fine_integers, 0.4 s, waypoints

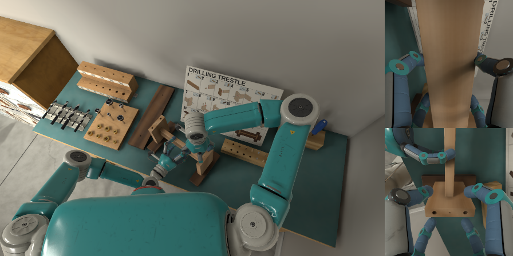R 331 -150 198, -1 0 -100, 9 -100 0, 61, tips 0 -38 123, 36 0 123, 0 36 123, -36 0 123. L 397 -68 98, 78 -62 -3, 45 54 71, 78, tips 0 48 123, 44 0 123, 0 -43 122, -49 0 122. Base. Camera 28 -166 1025, 44 4 -90, -4 -100 -7
33122,-14955,19799,31354,1464,-114,6066,0,-3771,12305,3648,0,12274,0,3634,12270,-3640,0,12302,39698,-6794,9763,10689,11865,949,7795,0,4803,12252,4427,0,12262,0,-4332,12236,-4917,0,12202,0,0,0

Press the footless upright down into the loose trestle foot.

33079,-14889,18806,31279,1617,-12,6623,0,-4000,12339,4036,0,12312,0,4022,12309,-4024,0,12341,39643,-6782,9527,10709,11837,985,6323,0,398,10739,-1595,-400,8659,800,1367,8336,571,-300,9408,-65,7,-15
